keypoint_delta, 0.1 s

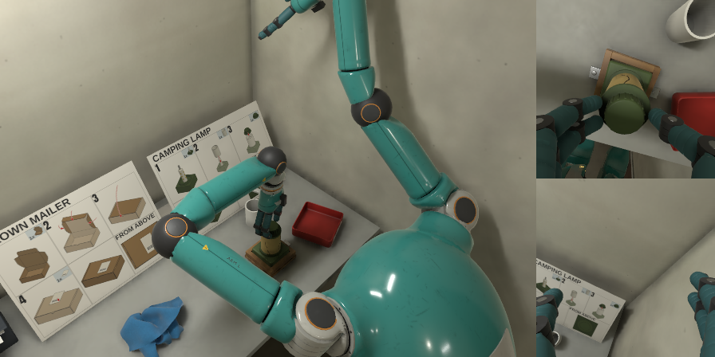R 20 444 1073, -61 60 51, 39 -33 86, 126, tips 0 -75 146, 12 74 147, -12 74 147. L 12 918 785, 0 100 0, 48 0 88, 47, tips 0 32 145, 12 -32 147, -12 -31 147. Camera 1864, 0 69 73, 100 0 0

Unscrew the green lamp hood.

R500500500501499500501499500i500500500m500500500 L501500500529500479472500522t500500500i500500500m500500500
